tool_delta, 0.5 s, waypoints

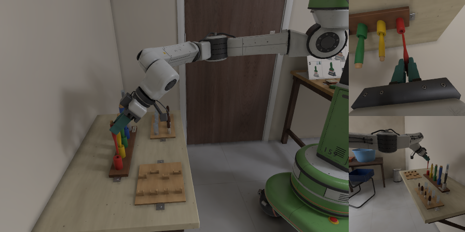R -201 350 617, -72 69 -11, 14 -1 -99, 13. Camera 526, -2 46 89, 100 4 0

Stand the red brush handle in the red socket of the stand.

R504497510500499497487
